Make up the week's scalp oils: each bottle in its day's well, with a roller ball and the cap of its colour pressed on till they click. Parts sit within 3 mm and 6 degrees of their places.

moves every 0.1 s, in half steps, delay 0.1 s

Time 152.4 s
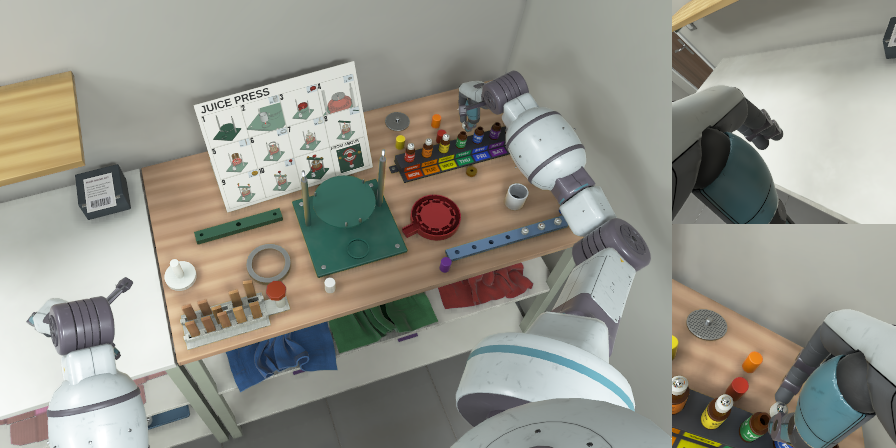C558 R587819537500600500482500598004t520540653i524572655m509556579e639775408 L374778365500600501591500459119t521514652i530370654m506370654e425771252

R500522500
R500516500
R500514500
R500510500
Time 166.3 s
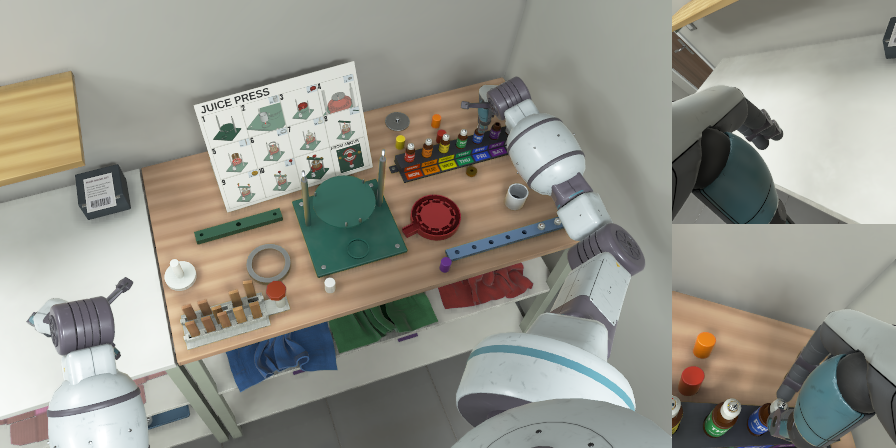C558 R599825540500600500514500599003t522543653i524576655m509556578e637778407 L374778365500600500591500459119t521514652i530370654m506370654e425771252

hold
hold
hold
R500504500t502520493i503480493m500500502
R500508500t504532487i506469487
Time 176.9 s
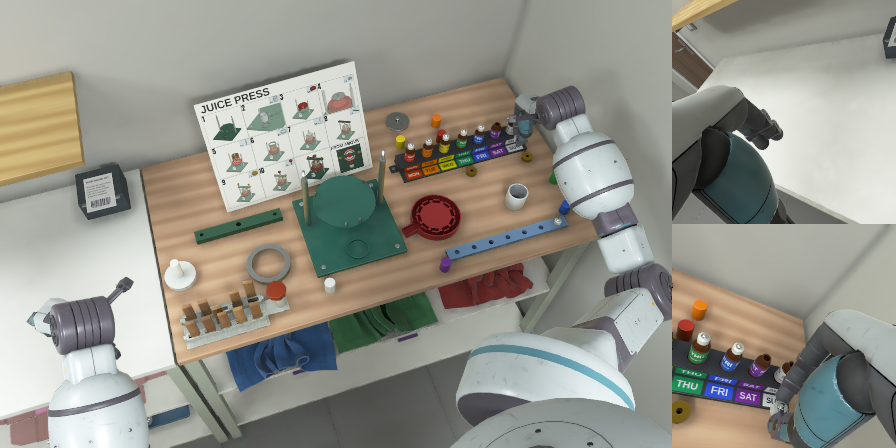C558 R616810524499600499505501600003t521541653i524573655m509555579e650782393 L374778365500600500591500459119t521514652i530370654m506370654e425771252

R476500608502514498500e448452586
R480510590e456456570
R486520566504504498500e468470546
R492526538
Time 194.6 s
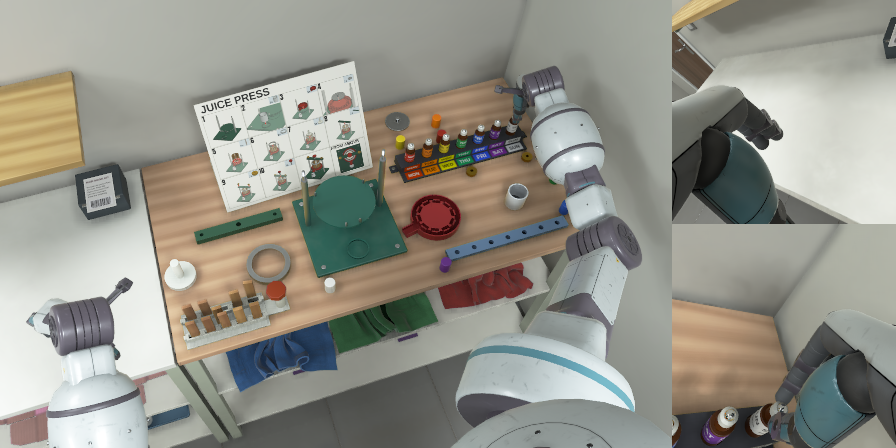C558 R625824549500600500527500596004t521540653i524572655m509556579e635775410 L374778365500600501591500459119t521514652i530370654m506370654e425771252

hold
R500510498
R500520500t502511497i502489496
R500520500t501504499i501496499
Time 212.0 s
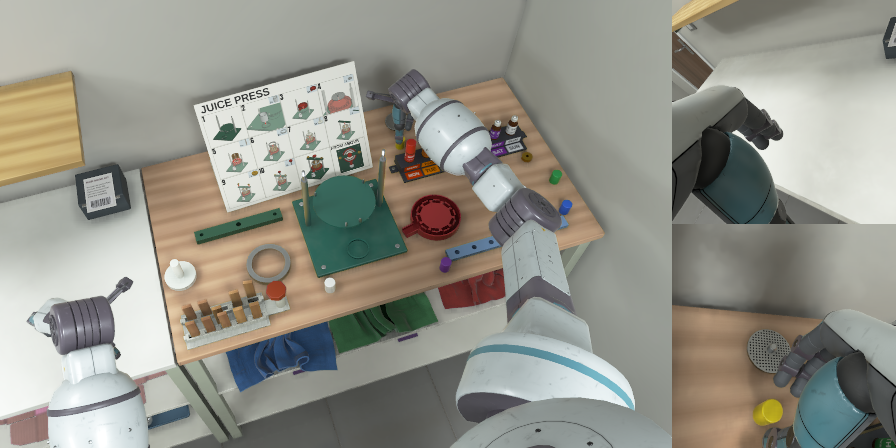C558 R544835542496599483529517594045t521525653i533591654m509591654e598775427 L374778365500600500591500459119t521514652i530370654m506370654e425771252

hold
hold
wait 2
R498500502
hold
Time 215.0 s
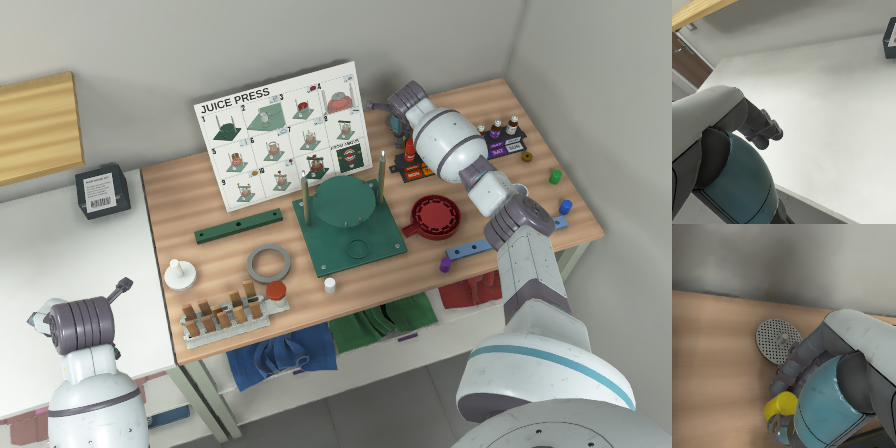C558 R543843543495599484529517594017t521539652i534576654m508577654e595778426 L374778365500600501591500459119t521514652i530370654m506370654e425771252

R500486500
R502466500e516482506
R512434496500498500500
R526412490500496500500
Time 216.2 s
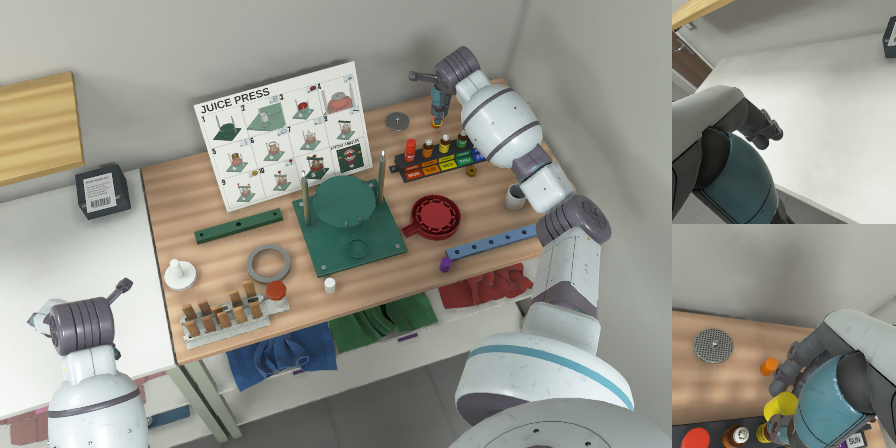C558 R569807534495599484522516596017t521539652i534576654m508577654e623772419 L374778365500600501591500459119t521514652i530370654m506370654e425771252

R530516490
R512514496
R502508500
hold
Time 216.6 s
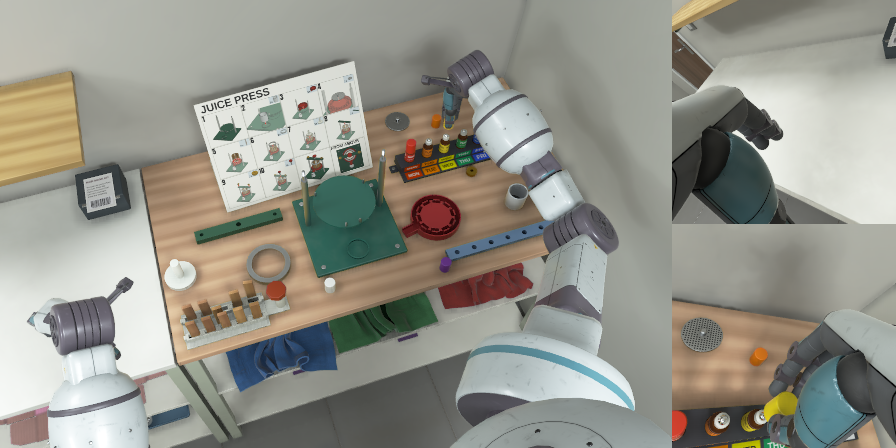C558 R573810532496599484522517596017t521539652i534576654m508577654e625774417 L374778366500600501591500459119t521514652i530370654m506370654e425771252

hold
hold
Ri497488496
R500504500
R500514498506500500500
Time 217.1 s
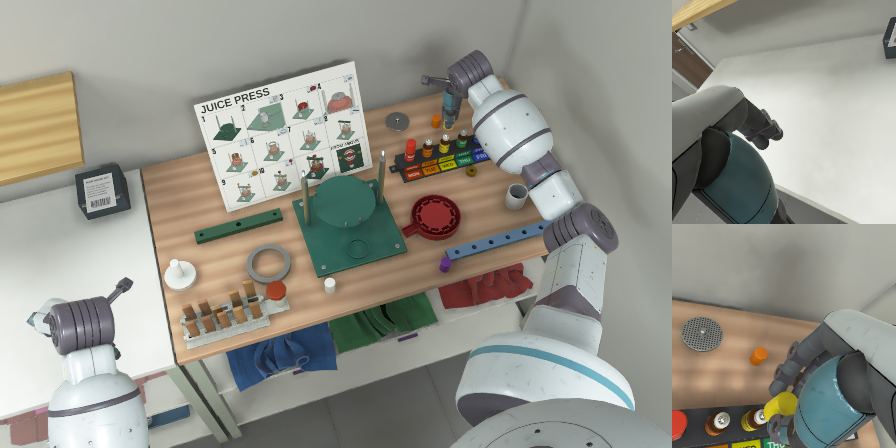C558 R573810532496599483522517596017t521539652i534576654m508577654e625774417 L374778365500600501591500459119t521514652i530370654m506370654e425771252

R502526496514500500500
R502538494514498498500
R502542496
R500538500502500500500
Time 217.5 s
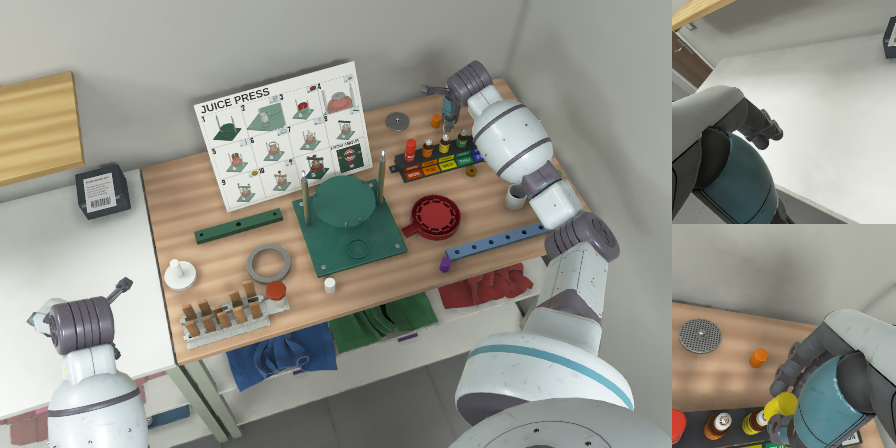C558 R574815532497600491521510597017t521539652i533576654m508577654e626780413 L374778365500600501591500459119t521514652i530370654m506370654e425771252

R500536502
R498534500
R498530500
R500526500
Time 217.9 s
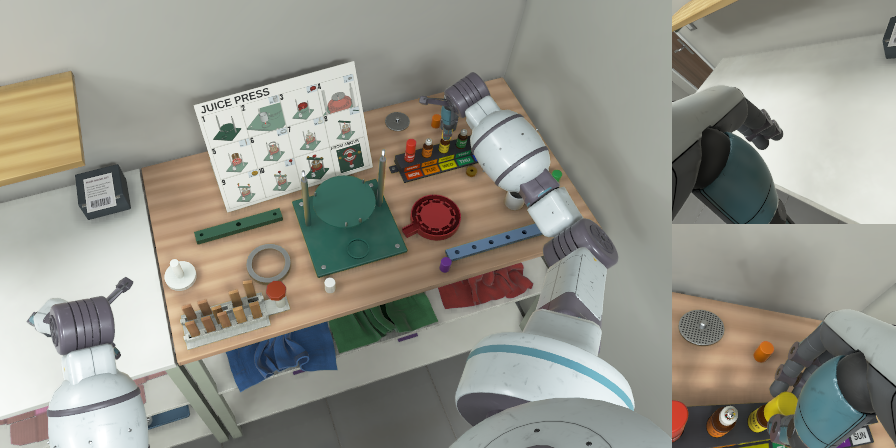C558 R573823532497600491522510597017t521539652i533576654m508577654e626782412 L374778366500600500591500459119t521514652i530370654m506370654e425771252

R502520500
R500512500
R500504500
hold
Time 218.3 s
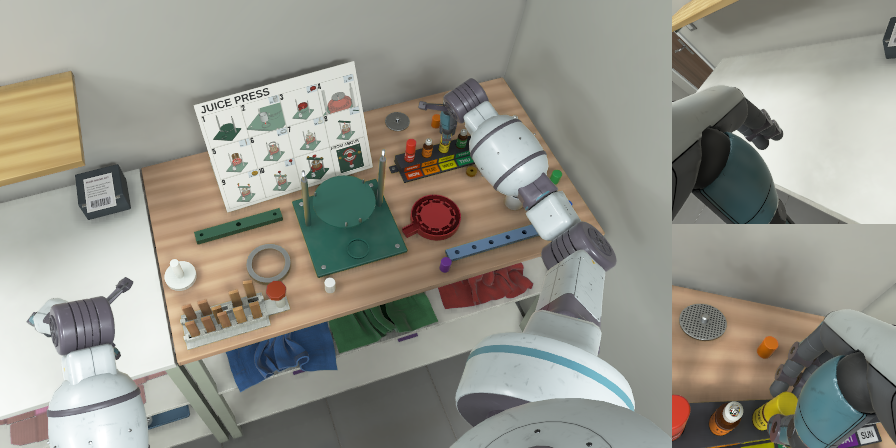C558 R573826532497600491522510597017t521539652i533576654m508577654e625783411 L374778365500600501591500459119t521514652i530370654m506370654e425771252

hold
hold
R500506500t503530489i498482494m500485494
R500510500t505539483i497477491m499480491e502498500
R500514500t505540482e504498498
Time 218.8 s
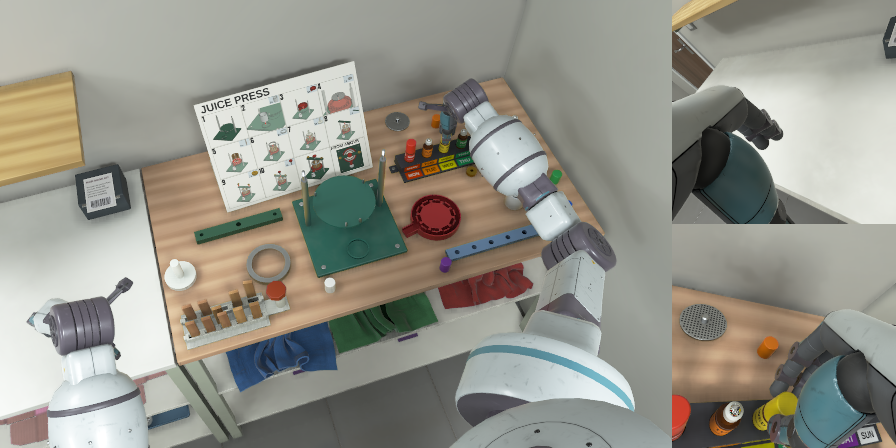C558 R574826532497600491521509597017t521539652i534576654m508577654e625783411 L374778365500600501591500459119t521514652i530370654m506370654e425771252

R500520498t505541481i496477490m499479490
R500526500
R502530500t506540482m500478490
R502532500i494480492
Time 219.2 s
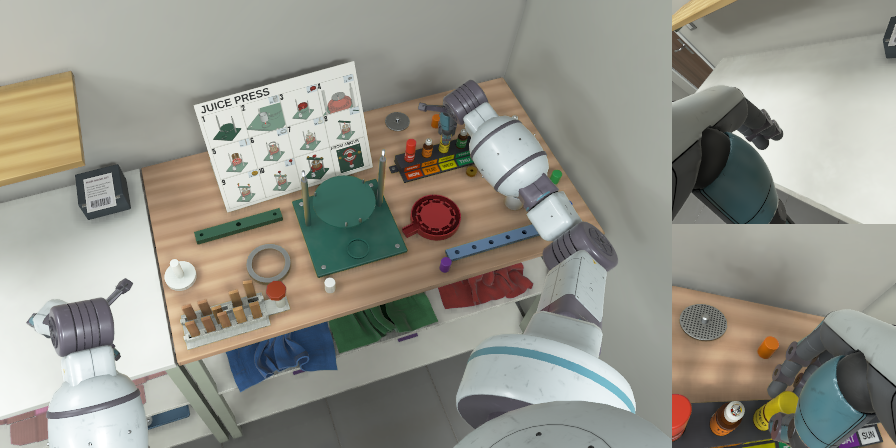C558 R574826532497600492522508597014t521540652i536573653m507577654e626783411 L374778365500600501591500459119t521514652i530370654m506370654e425771252

R502534498
R500536500
R502538500
hold
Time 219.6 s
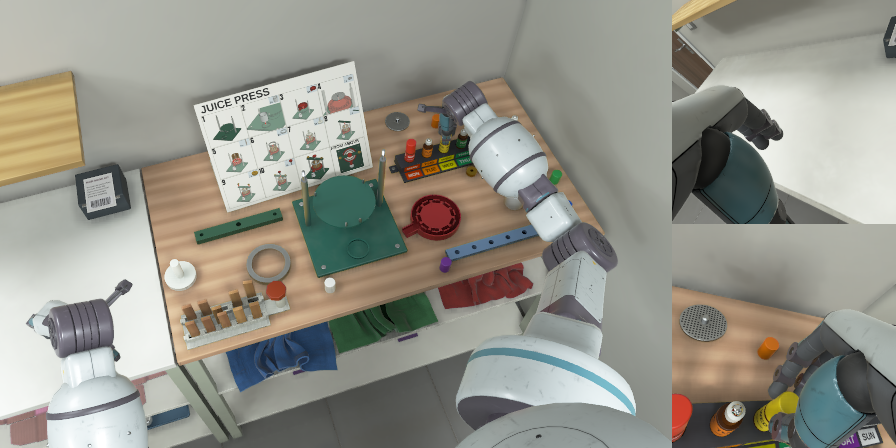C558 R573826532497600493521508597014t520540652i534573654m507576653e625783411 L374779365500600501591500459119t521514652i530370654m506370654e425771252

hold
hold
R502518500t506536485i496483493m501481492
R502500498t505532487i497485494m501483493
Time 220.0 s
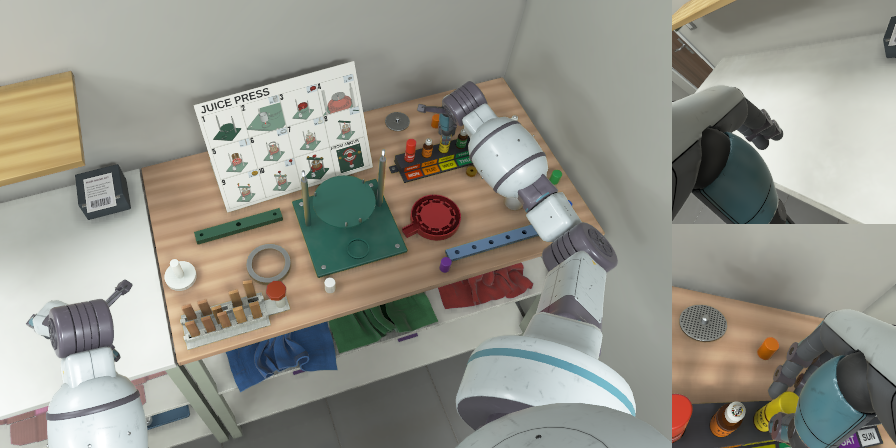C558 R573826532497600493521508597014t520540652i534573654m507576654e626783411 L374779365500600501591500459119t521514652i530370654m506370654e425771252

R502488500t505529489i497486495m501484494
R500480500t504527491i497487496m501485494
R498480498t504525492i497488496m501486494
R498486496t502522493i497488496m501487495
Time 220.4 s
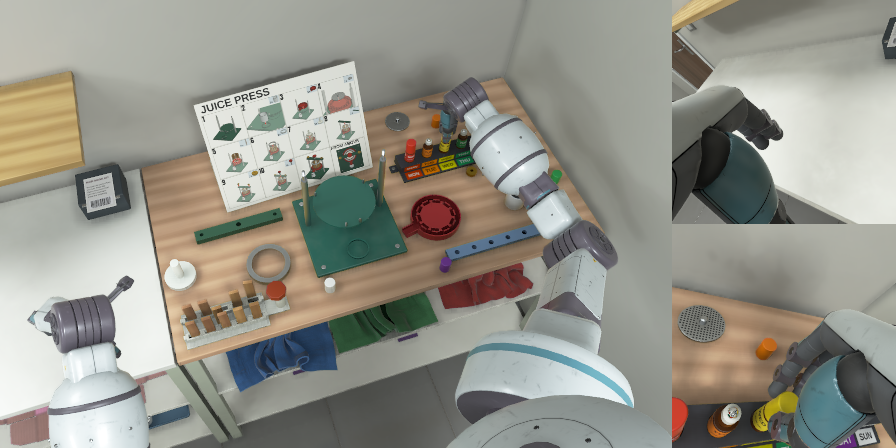C558 R574824532497600491522509597015t522540652i535575654m508577655e626782412 L374778366500600500591500459119t521514652i530370654m506370654e425771252

Rt502519493i497489496m500488495
Rt501517494i497491496m500489495
Rt501516495i497491497m500490496
Rt501518495m501490496
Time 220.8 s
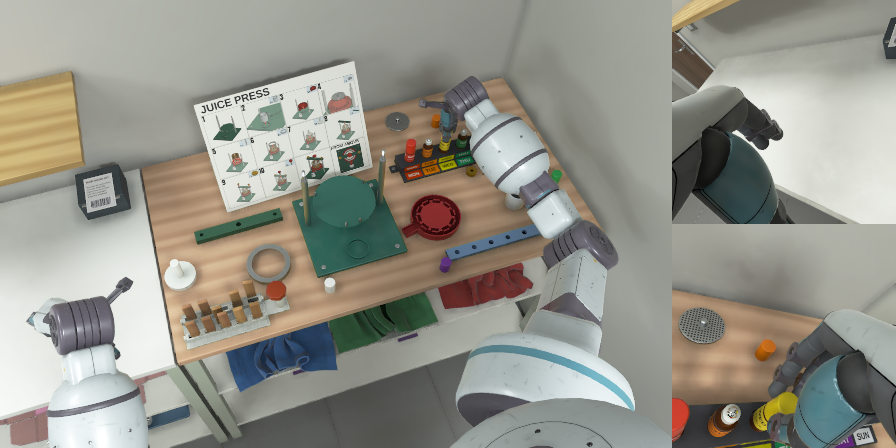C558 R574823532497600491522509597016t522539652i534575654m508577654e626782412 L374778366500600501591500459119t521514652i530370654m506370654e425771252

Rt502521493i497489496m500488495
R500504498t502522492
R500516500
R500524500t501514496i498493498m501493497
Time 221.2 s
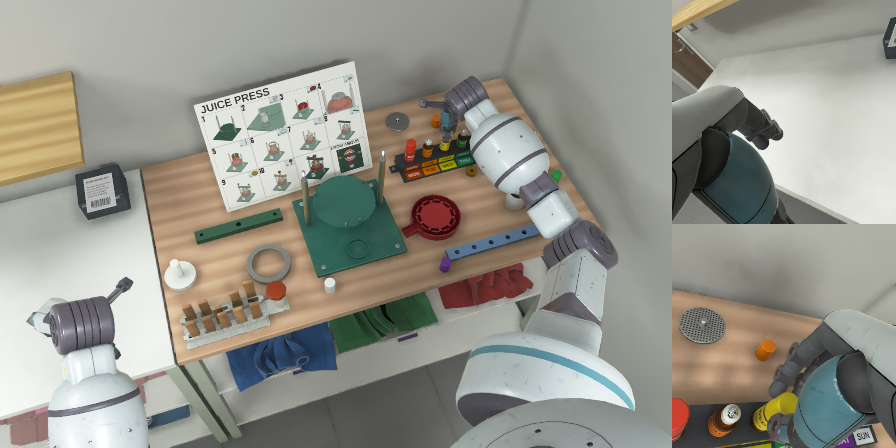C558 R574824532497600491522509597016t522540652i534575654m507577654e626782411 L374778365500600501591500459119t521514652i530370654m506370654e425771252

Rt500502500i500499500m501499500
Rt500499500i500501500m500501500
R500504498t500499500m500501500
Rt500499500i500501500m500501500
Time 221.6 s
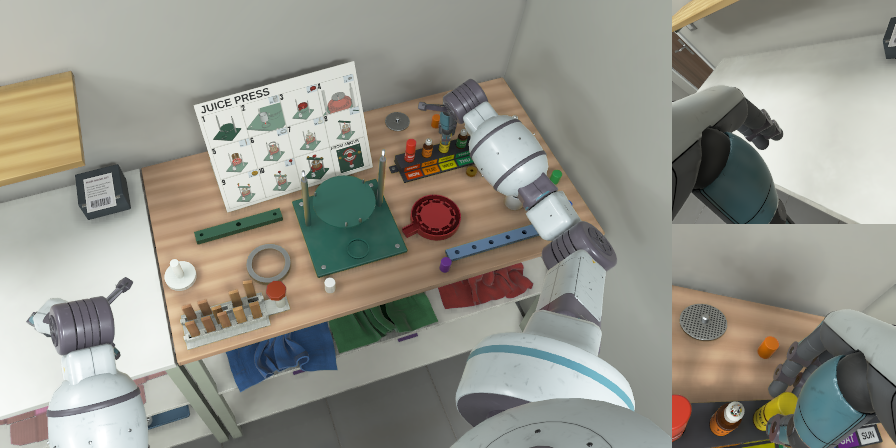C558 R573826532497600491521509597019t521538653i535576654m508578654e625783411 L374778365500600501591500459119t521514652i530370654m506370654e425771252

Ri500501500m500501500
Rt500496500i500504500m500504500
Rt500492500i499510500m501508500
Ri499511500m501508500
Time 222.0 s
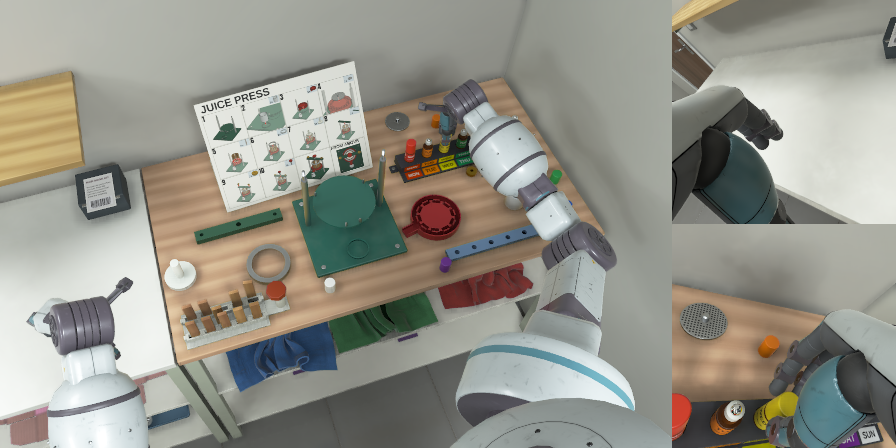C558 R574826532497600491522510597024t521535653i535579654m508581654e625783411 L374778365500600500591500459119t521514652i530370654m506370654e425771252

Rt500496500i499506500m501504500
Ri500501500m501500500
hold
R500494500t500497500i500502500m500503500
R500480500t500495500i500504500m500505500
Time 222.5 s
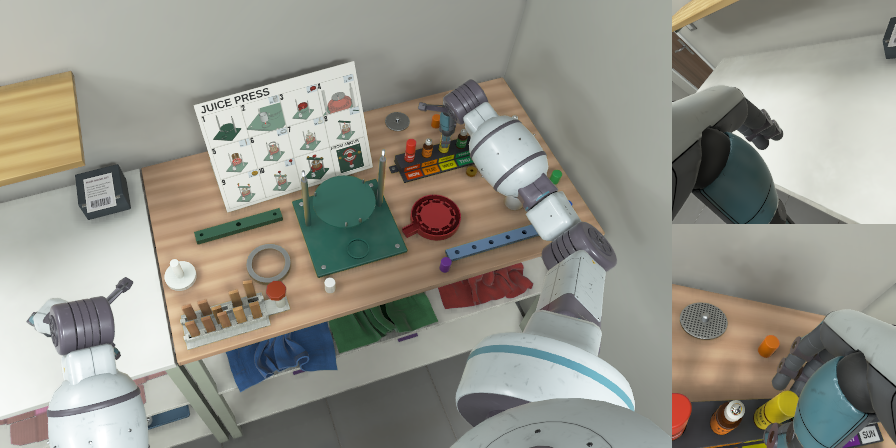C558 R574826532497600491522510597037t521529653i534587654m509586654e626783411 L374778365500600501591500459119t521514652i530370654m506370654e425771252

R500460504
R500440514502498500500
R498436534504498498500e494458530
R496458564506498498500
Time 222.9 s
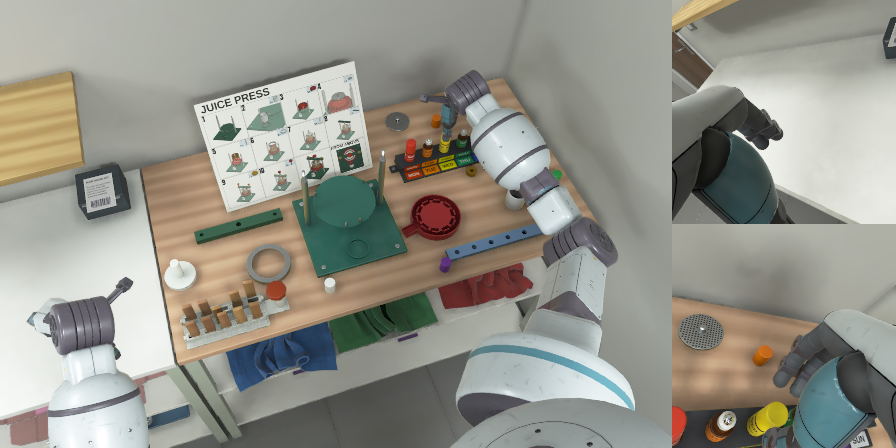C558 R573818534496600492521509597045t521525653i534590654m509591654e626781413 L374778365500600501591500459119t521514652i530370654m506370654e425771252

R494494586506498496500
R494536598506496498500
R494560596508496498500e440462544
R498574580508496498500e438478534
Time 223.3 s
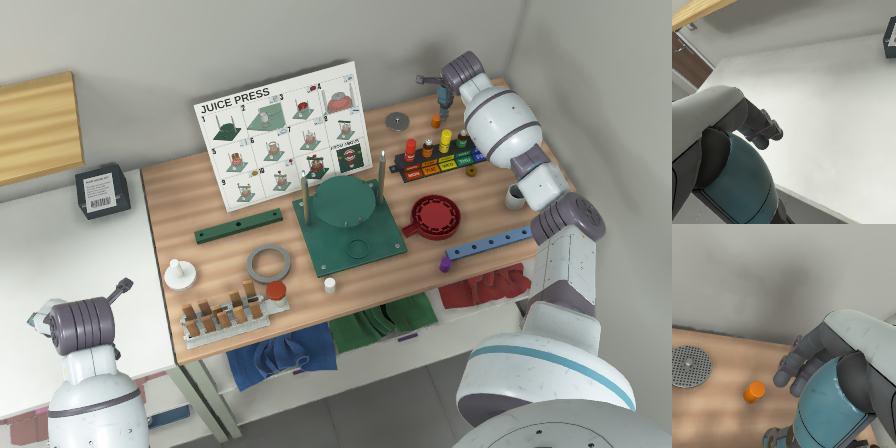C558 R572820553499600495518505598045t521525653i534590654m509591654e615769424 L374779365500600500591500459119t521514652i530370654m506370654e425771252

R500570560510496498500e442498524
R498566538508498498500e448514512
R496552522
R496532510
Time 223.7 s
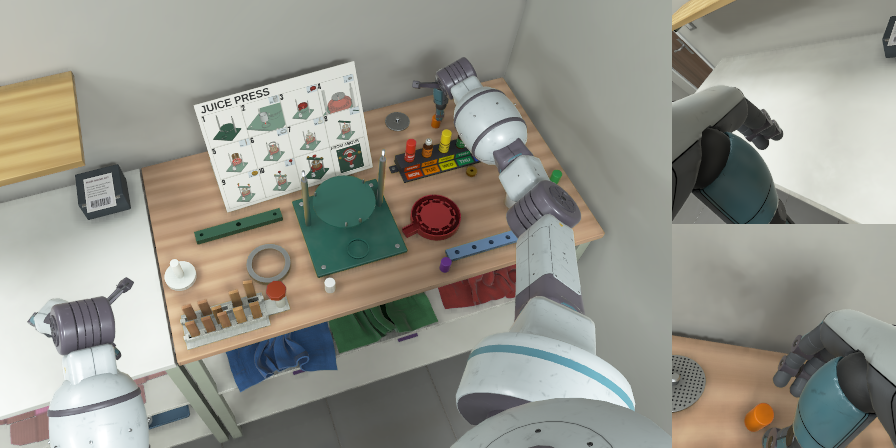C558 R572831562500600499517501599045t521525653i534590654m509591654e606769428 L374779365500600500591500459119t521514652i530370654m506370654e425771252

R500518504
hold
hold
R500502498
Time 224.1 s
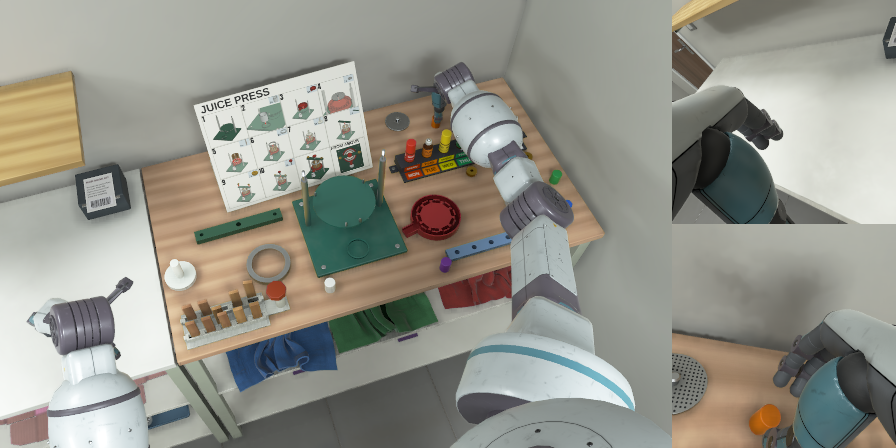C558 R572834563500600500517500599045t521525653i534590654m509591654e603770428 L374778365500600500591500459119t521514652i530370654m506370654e425771252

hold
hold
R498510500
R498522500
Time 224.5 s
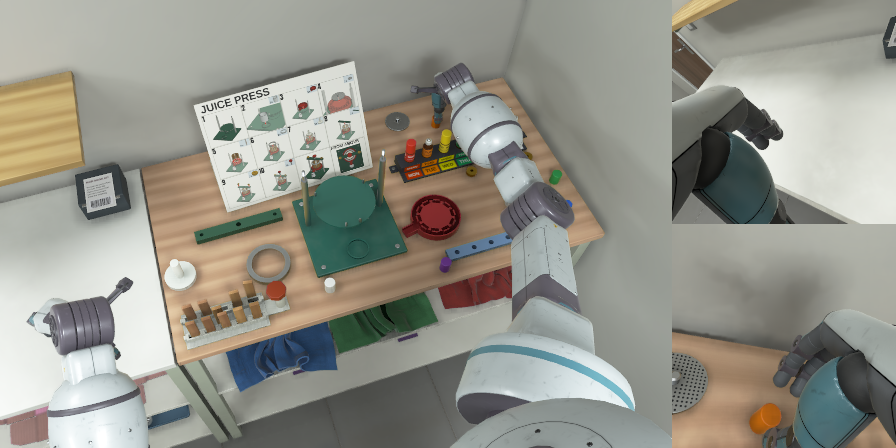C558 R572835563500600500517500599045t521525653i534590654m509591654e603770428 L374778365500600500591500459119t521514652i530370654m506370654e425771252

R498536498
R498540500
R498534500
R500524502
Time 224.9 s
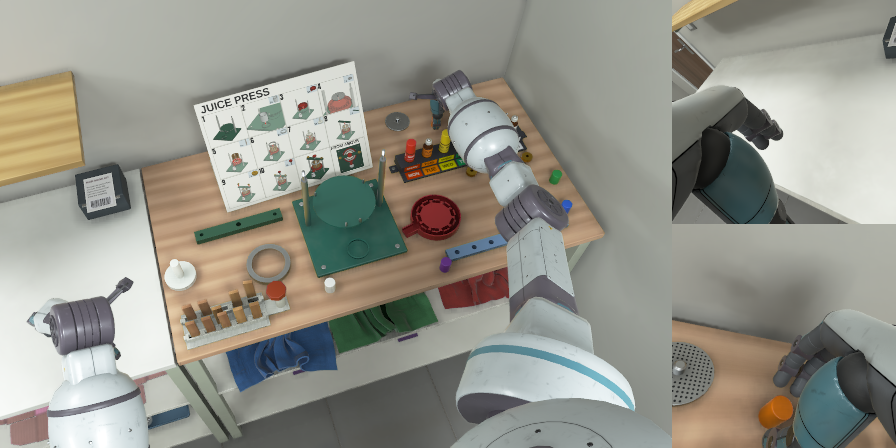C558 R571842563500600499517501599045t521525653i534590654m509591654e599772427 L374778365500600500591500459119t521514652i530370654m506370654e425771252

R500512500
hold
hold
Rt500501500m500499500
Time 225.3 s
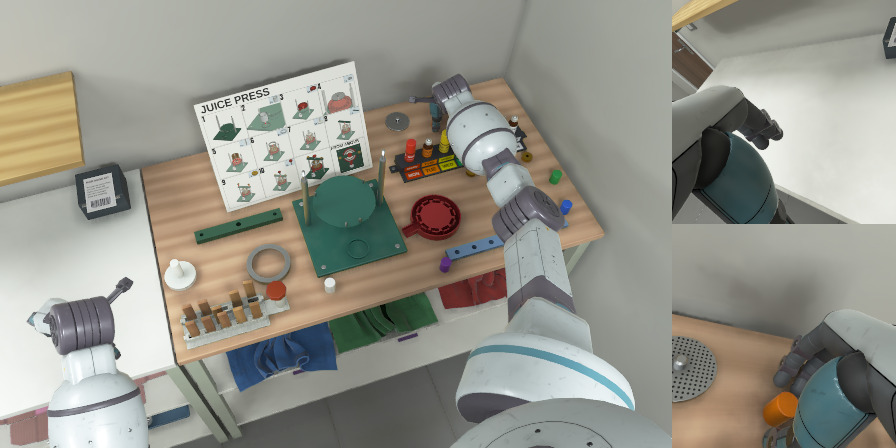C558 R571844563500600500517500599045t521525653i534590654m509591654e599773427 L374778365500600501591500459119t521514652i530370654m506370654e425771252

Rt500505500i500496500m500496500
Rt500508500i500492500m500492500
Rt500510500i500490500m500490500
Rt500510500i500489500m500489500
Rt500509500i500495500m500495500
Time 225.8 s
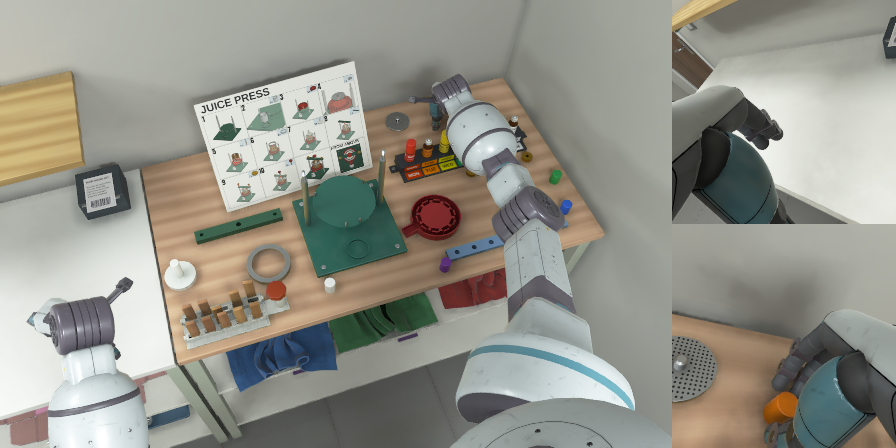C558 R571844563500600500517500599028t521534653i534582655m509582655e599773427 L374778365500600500591500459119t521514652i530370654m506370654e425771252

Rt500502500i500495500m500495500
Ri499499499m500498499
Rt501508497i499494498m500494497
Rt502518494i498492497m499492496
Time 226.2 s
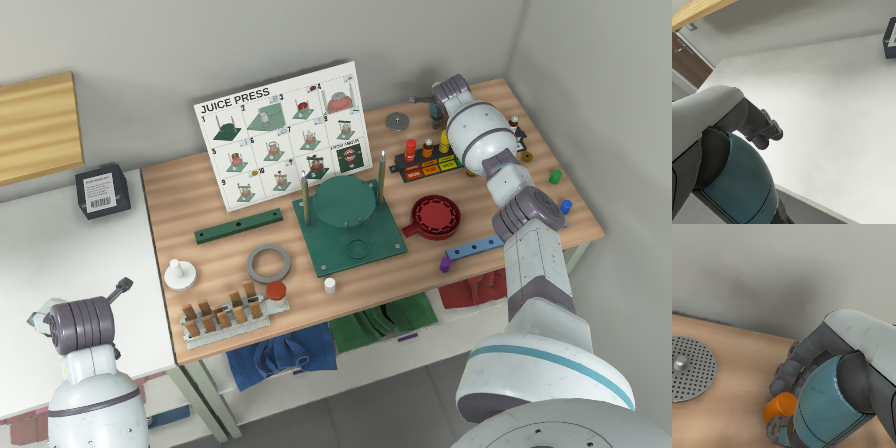C558 R571844563500600500517500599021t521536653i534577654m509577654e599773427 L374778365500600501591500459119t521514652i530370654m506370654e425771252

Rt503521493i499491497m499491496
Rt502521493i499490497m499490496
Rt502519494i499489497
hold
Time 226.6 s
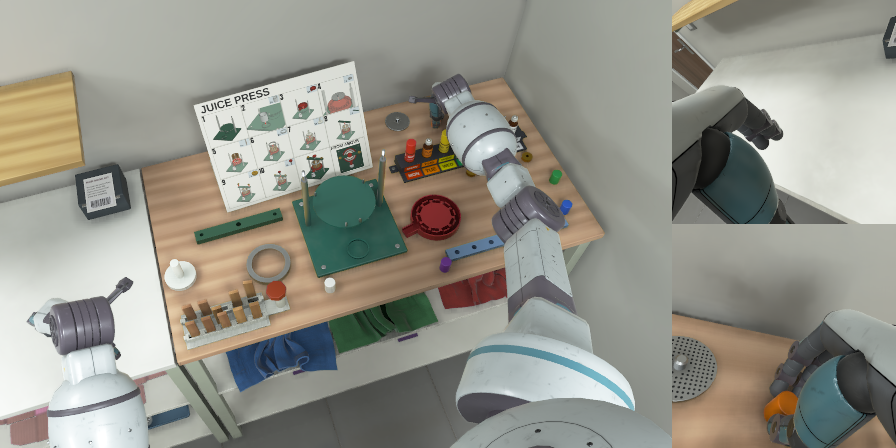C558 R571844563500600500517500599017t522539652i534576654m509577654e599773427 L374778365500600500591500459119t521514652i530370654m506370654e425771252

hold
hold
R500488500
R500472498
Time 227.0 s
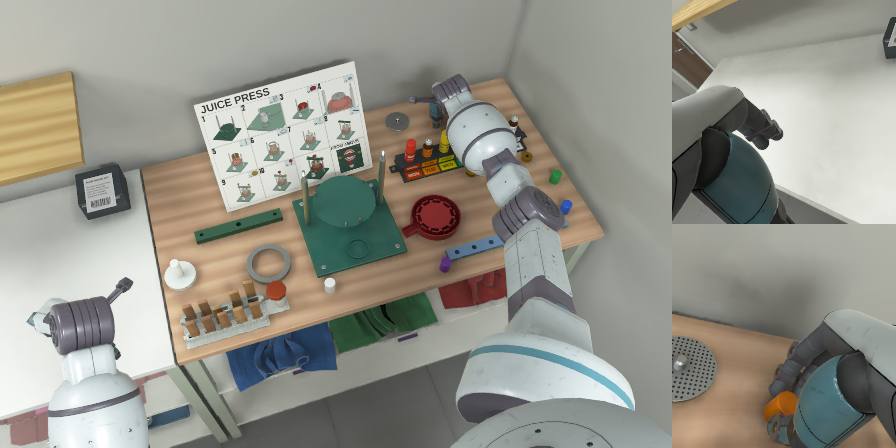C558 R571843563500600500517500599017t522539652i534576654m509576654e599773427 L374778365500600500591500459119t521514652i530370654m506370654e425771252

R498444492
R494424480
R490408466
R484408450500498500500
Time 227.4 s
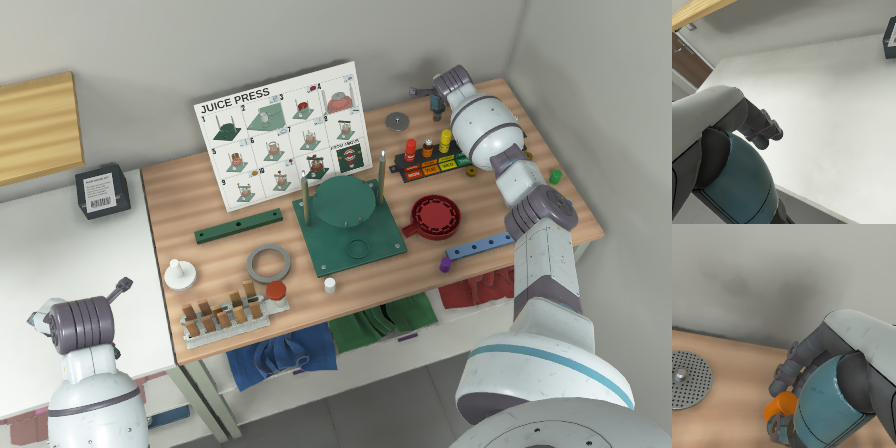C558 R570832560500600500517500599017t522539652i534576654m509576654e605771427 L374778366500600501591500459119t521514652i530370654m506370654e425771252

R480414438
R478420428
R474430422
R474440418
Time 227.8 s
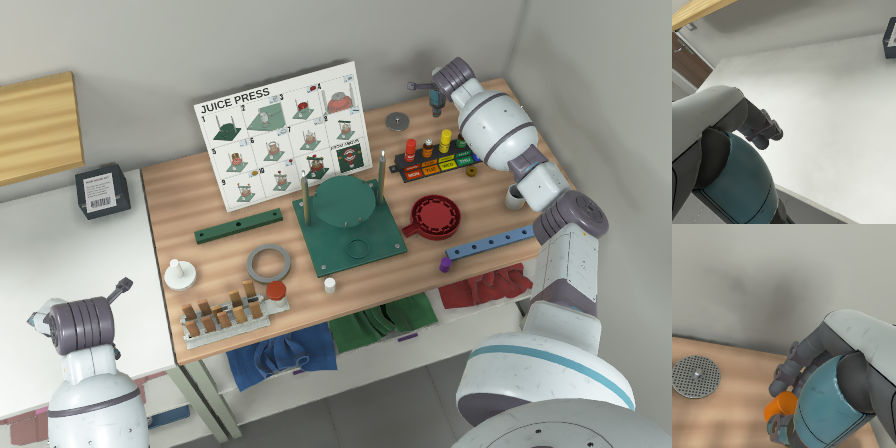C558 R567815548500600501516499599017t522539652i534576654m509576654e619770422 L374778365500600501591500459119t521514652i530370654m506370654e425771252

R474458418e536516474
R478478424
R482498442
R488514462
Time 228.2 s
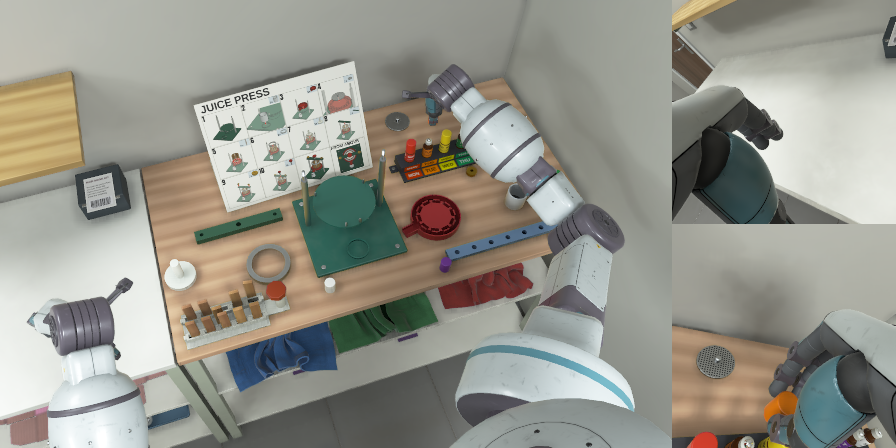C558 R562808532500600501516499599017t522539652i534576654m509576654e627774416 L374779365500600501591500459119t521514652i530370654m506370654e425771252

R492518482
R496516492
hold
hold
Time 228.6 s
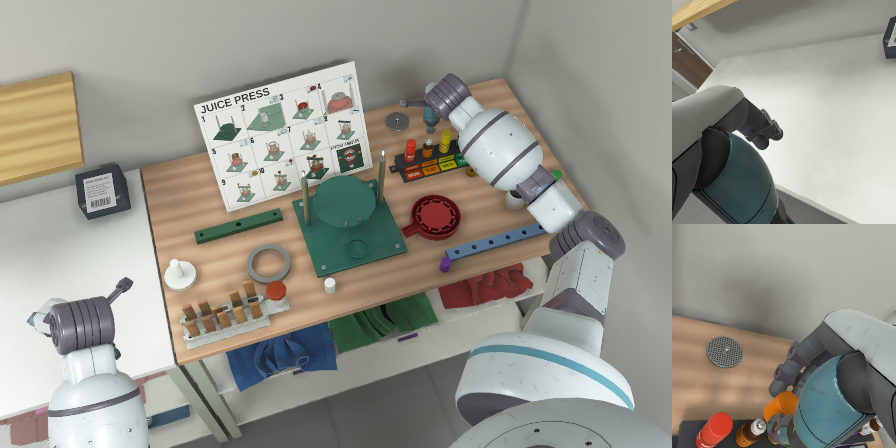C558 R561810528500600500516500599017t522539652i534576654m509576654e628777414 L374778366500600500591500459119t521514652i530370654m506370654e425771252

hold
R502512498
R504526498500500502500
R502540498
R500542500
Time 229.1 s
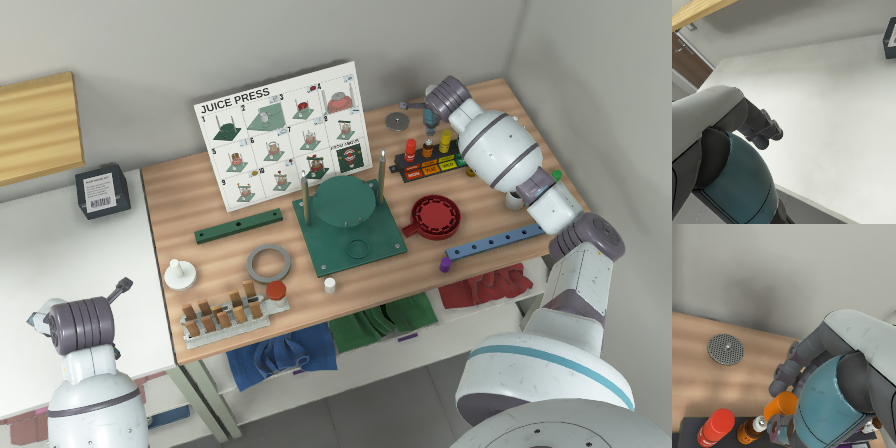C558 R561814528499600500516500599017t522539652i534576654m509576654e628779412 L374778365500600501591500459119t521514652i530370654m506370654e425771252

R500538500
R500534500e502506494
R500530500502500500500
R500530500
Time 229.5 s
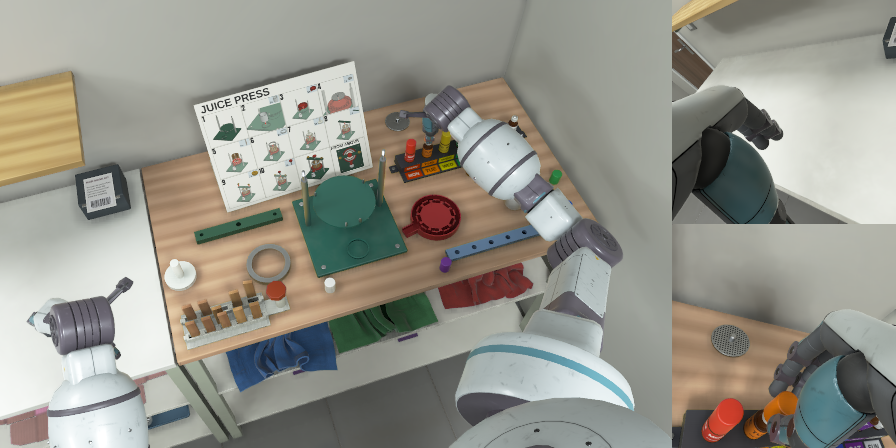C558 R561820528499600500516500599017t522539652i534576654m509576654e628781411 L374778365500600500591500459119t521514652i530370654m506370654e425771252

R502528500
R500522500
hold
hold
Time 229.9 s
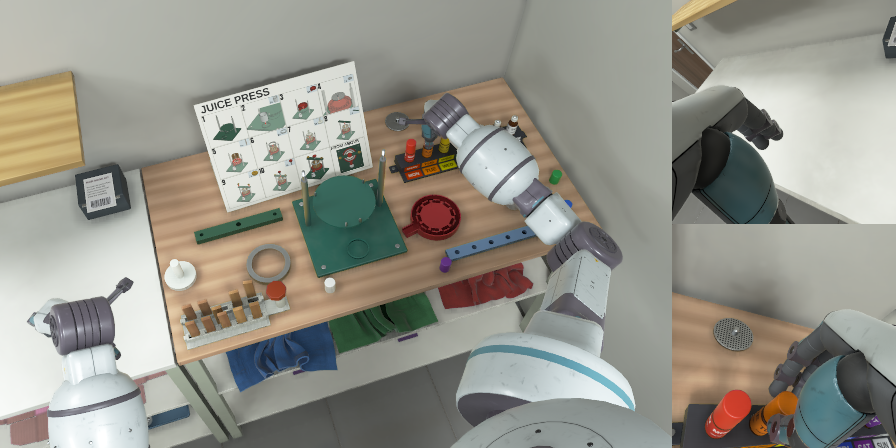C558 R561826528499600501517499599017t522539652i534576654m509576654e628782410 L374778365500600500591500459119t521514652i530370654m506370654e425771252

R500504500
Rt501519494i497490497m500491497
hold
hold
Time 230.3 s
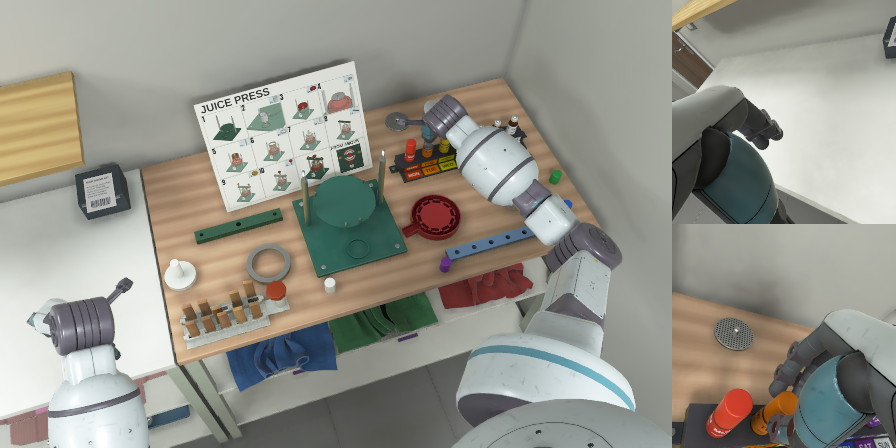C558 R561826528499600501517499599017t521539652i534576654m509577654e628783410 L374778365500600501591500459119t521514652i530370654m506370654e425771252

R500506500t503531489i498483494m499485494
R500510500t505540482i497478491m499480491
R500516500t505541481
R500522500t505542481i496478491m499478490
